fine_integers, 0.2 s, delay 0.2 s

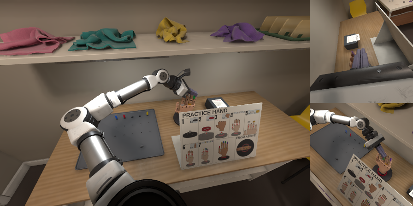R 696 -302 263, -4 -86 -50, -100 4 1, 1. Base. Camera 253 -13 629, 73 -12 -67, -16 -99 0
69598,-30240,26315,15503,-16058,8852,65,0,0,0

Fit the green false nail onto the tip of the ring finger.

72963,-30588,26374,14976,-15422,9486,0,-10,4,0
